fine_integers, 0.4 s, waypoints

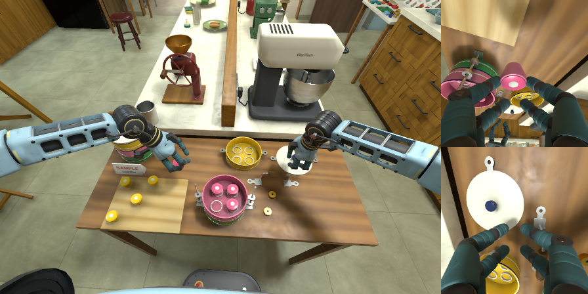R 527 -244 100, 17 0 -99, -99 0 -17, 15, tips 19 -16 131, 19 16 131, -19 16 131, -19 -16 131. L 470 155 154, 13 -41 -90, 95 30 0, 32, tips 19 23 131, 19 -26 131, -19 -14 129, -19 16 129. Base. Head 4 53. Camera 129 5 682, 60 4 -80, 6 -100 0
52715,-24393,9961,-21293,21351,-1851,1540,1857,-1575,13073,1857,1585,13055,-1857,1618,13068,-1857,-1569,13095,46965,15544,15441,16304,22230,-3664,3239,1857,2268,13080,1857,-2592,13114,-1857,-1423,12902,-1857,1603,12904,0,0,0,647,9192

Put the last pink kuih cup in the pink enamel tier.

52701,-24434,9957,-21287,21347,-1847,1544,1857,-1617,13072,1857,1672,13059,-1857,1628,13063,-1857,-1579,13090,37738,3019,16235,10353,25100,-2387,1773,1857,1627,12995,1857,-1618,12878,-1857,-1395,12891,-1857,1571,12894,0,-2,0,635,9176
